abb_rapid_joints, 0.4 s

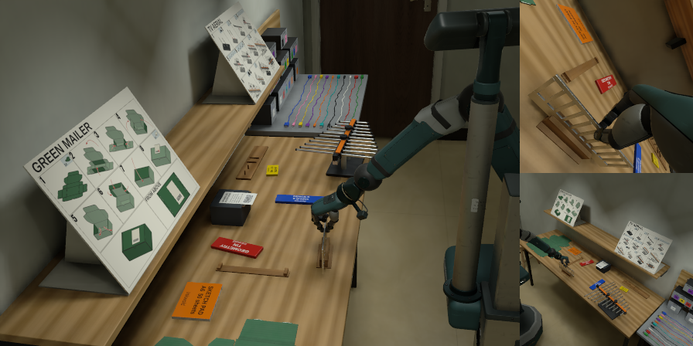R joints -73 22 116 -1 -24, 221 534 101, 27 6 -96, -3 100 5, 0, tips 15 39 124, 17 53 125, 6 44 72. Torso joints 518. Base. Camera -1210 341 1025, 86 23 -45, 22 -97 -7
MoveAbsJ [-73.2,22.4,116.1,-1.3,-23.7], vmax, fine, tool0;
g_MoveTo 0.0;
Set_thumb [15.4,38.8,124.2];
Set_index [16.7,53.0,125.3];
Set_middle [6.5,43.6,71.9];
Set_torso [518.0];
Set_base [0.0,0.0,0.0];

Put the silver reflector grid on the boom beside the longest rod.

MoveAbsJ [-73.1,18.7,115.1,3.5,-23.8], vmax, fine, tool0;
Set_thumb [16.3,49.6,121.3];
Set_index [18.5,43.9,122.4];
Set_middle [6.5,43.7,67.0];
Set_base [-0.2,0.0,0.0];
